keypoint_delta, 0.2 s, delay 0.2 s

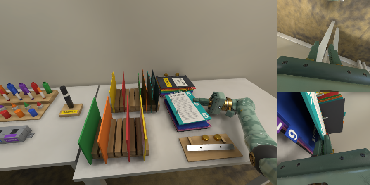R 297 421 480, -95 9 29, -10 -99 -1, 5. L -190 674 84, 18 96 24, -97 21 -13, 28. Base. Head -12 37. Camera 1336, 0 61 80, 100 0 0

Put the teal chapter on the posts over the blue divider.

R501506499503519500498496500 L500500500 B500500500
